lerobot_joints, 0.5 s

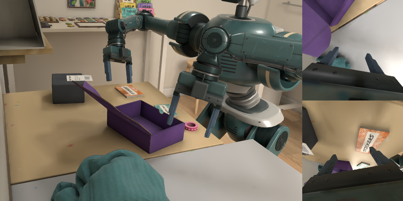R joints 98 94 -96 130 -70 67 -71, 336 -277 861, 17 49 -85, -95 -16 -28, 100. L joints 117 55 -104 113 -86 84 -86, 462 239 927, 26 1 -97, -59 79 -15, 83. Torso joints 255. Base. Camera 963 718 1275, -57 -72 -39, -80 60 7
{"right_j1.pos": 98.1, "right_j2.pos": 94.4, "right_j3.pos": -95.9, "right_j4.pos": 130.3, "right_j5.pos": -70.1, "right_j6.pos": 66.6, "right_j7.pos": -71.1, "right_grip.pos": 91, "left_j1.pos": 117.1, "left_j2.pos": 55.4, "left_j3.pos": -104.4, "left_j4.pos": 112.7, "left_j5.pos": -85.7, "left_j6.pos": 84.0, "left_j7.pos": -86.4, "left_grip.pos": 76, "t1.pos": 255.1, "forward.pos": 0.0, "left.pos": 0.0, "turn_left.pos": 0.0}

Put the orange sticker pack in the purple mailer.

{"right_j1.pos": 98.9, "right_j2.pos": 101.8, "right_j3.pos": -100.7, "right_j4.pos": 129.1, "right_j5.pos": -62.0, "right_j6.pos": 70.1, "right_j7.pos": -63.0, "right_grip.pos": 91, "left_j1.pos": 117.1, "left_j2.pos": 55.4, "left_j3.pos": -104.5, "left_j4.pos": 112.7, "left_j5.pos": -85.7, "left_j6.pos": 84.0, "left_j7.pos": -86.4, "left_grip.pos": 76, "t1.pos": 255.1, "forward.pos": 0.0, "left.pos": 0.0, "turn_left.pos": 0.0}
